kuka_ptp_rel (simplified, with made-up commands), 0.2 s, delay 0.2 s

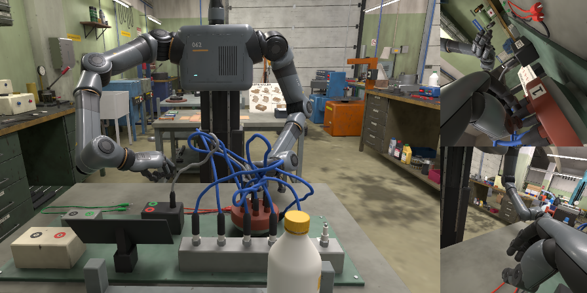R joints 62 48 -105 61 -22 82 68, 432 -152 126, -49 16 -86, -32 88 35, 21, tips 17 28 123, 25 66 125, 6 66 124, -13 40 67. L joints -16 29 -32 96 -9 26 -60, 502 141 122, 100 -5 -5, 4 99 -10, 6, tips 15 -36 123, 25 -60 126, 6 -57 125, -14 -43 57. Torso joints 786. Base. Camera 1281 106 473, -96 -8 -28, -8 100 -1

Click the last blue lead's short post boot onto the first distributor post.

R: PTP_REL {A1 0.02, A2 0.36, A3 0.04, A4 0.57, A5 -0.10, A6 -0.24, A7 0.02}
R: GRIP(21.3)
L: PTP_REL {A1 -1.94, A2 0.51, A3 0.20, A4 2.31, A5 -0.60, A6 -0.18, A7 -0.17}
L: GRIP(25.6)
L: SET_thumb({thumb_x 0.2, thumb_y 2.1, thumb_z -0.2})
L: SET_index({index_x 0.1, index_y -1.0, index_z -0.2})
L: SET_middle({middle_x 0.0, middle_y -1.4, middle_z 0.2})
L: SET_ring({ring_x 0.2, ring_y -0.7, ring_z 3.1})
